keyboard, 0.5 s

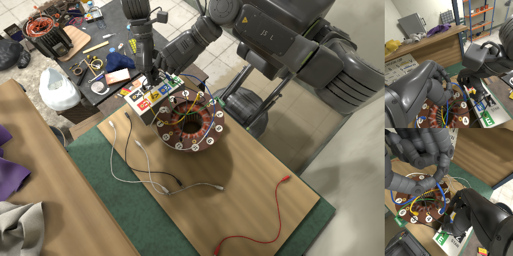R -113 561 416, 45 89 -1, -46 22 -86, 14, tips 17 27 106, 18 67 107, 6 43 74, -10 40 66, -21 39 59. L -87 463 380, -37 91 17, 73 17 66, 0, tips 18 -40 107, 19 -51 108, 6 -45 63, -10 -43 56, -22 -41 51. Base. Camera 832, -2 93 37, 100 2 0

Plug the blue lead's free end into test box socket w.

R> d11 r2 s6 x1 thumb 0 -1 1 index 0 0 1 little -1 0 1
